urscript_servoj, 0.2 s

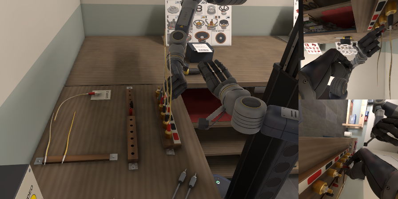R joints 82 75 -141 124 -50 9 24, 306 -87 64, 69 37 -62, -47 88 0, 0, tips 15 35 124, 16 57 126, 7 44 64, -10 42 56, -21 40 51. L joints -44 -40 11 126 97 -55 123, 198 -59 197, 34 -82 46, 48 57 66, 0, tips 15 -41 123, 22 -51 126, 4 -50 125, -12 -51 122, -27 -53 109. Torso joints 629. Base. Camera 466 542 493, -14 -82 -56, -99 15 3
servoj([1.4275, 1.3150, -2.4678, 2.1580, -0.8732, 0.1577, 0.4224]) # right
rq_move(254) # right
set_thumb([0.015, 0.035, 0.124]) # right
set_index([0.016, 0.057, 0.126]) # right
set_middle([0.007, 0.044, 0.064]) # right
set_ring([-0.010, 0.042, 0.056]) # right
set_little([-0.021, 0.040, 0.051]) # right
servoj([-0.7755, -0.6997, 0.1890, 2.2062, 1.6942, -0.9681, 2.1516]) # left
rq_move(255) # left
set_thumb([0.015, -0.041, 0.123]) # left
set_index([0.022, -0.051, 0.126]) # left
set_middle([0.004, -0.050, 0.125]) # left
set_ring([-0.012, -0.051, 0.122]) # left
set_little([-0.027, -0.053, 0.109]) # left
set_torso([0.629])
set_base([0.000, 0.000, 0.0000])

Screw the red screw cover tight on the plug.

servoj([1.4292, 1.3134, -2.4689, 2.1570, -0.8772, 0.1582, 0.4178]) # right
rq_move(255) # right
set_thumb([0.016, 0.043, 0.122]) # right
set_index([0.018, 0.048, 0.123]) # right
set_middle([0.007, 0.045, 0.062]) # right
set_ring([-0.010, 0.041, 0.057]) # right
servoj([-0.7750, -0.7004, 0.1878, 2.2062, 1.6941, -0.9671, 2.1508]) # left
set_thumb([0.015, -0.044, 0.123]) # left
set_index([0.021, -0.048, 0.125]) # left
set_middle([0.005, -0.049, 0.124]) # left
set_base([0.000, 0.000, -0.0002])
